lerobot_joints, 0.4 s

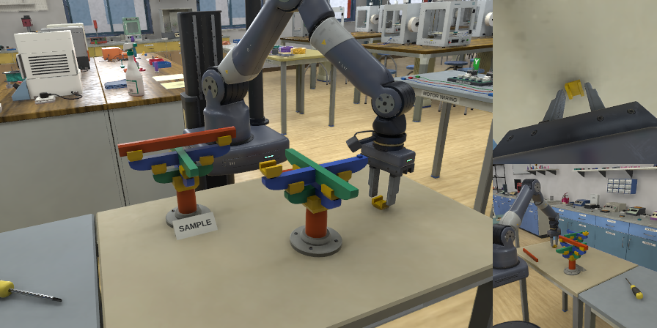R joints -23 53 74 0 53 104, 538 204 30, -1 0 -100, -99 -15 1, 40. Torso joints 482. Base. Camera 1136 -363 435, -86 34 -38, 38 92 -4
{"j1.pos": -23.0, "j2.pos": 52.7, "j3.pos": 74.5, "j4.pos": 0.1, "j5.pos": 53.3, "j6.pos": 104.1, "grip.pos": 36, "t1.pos": 482.2, "forward.pos": 0.0, "left.pos": 0.0, "turn_left.pos": 0.0}

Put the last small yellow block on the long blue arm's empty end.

{"j1.pos": -23.0, "j2.pos": 54.0, "j3.pos": 74.7, "j4.pos": 0.1, "j5.pos": 51.8, "j6.pos": 104.1, "grip.pos": 36, "t1.pos": 482.2, "forward.pos": 0.0, "left.pos": -0.1, "turn_left.pos": 0.0}
